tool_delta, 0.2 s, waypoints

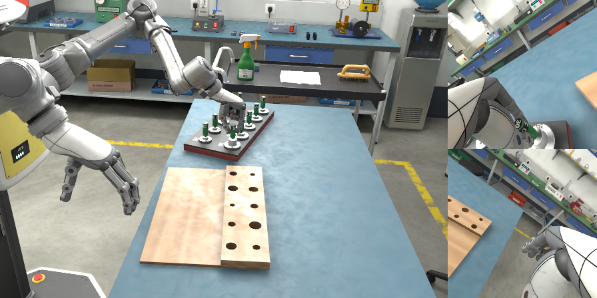R -207 433 637, 0 100 0, 99 0 -15, 104, tips 9 -10 133, 25 112 135, 7 113 135, -11 113 131. L 52 600 1307, 5 100 0, -99 5 -14, 5, tips 16 -35 134, 17 -63 135, 7 -49 67, -11 -47 60. Base. Camera 694, 2 46 89, 100 -3 0

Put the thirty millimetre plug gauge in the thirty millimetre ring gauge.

R500500500500500500500 L500500506500500500495t501480493i504520491m500501500r500500500 B500500500
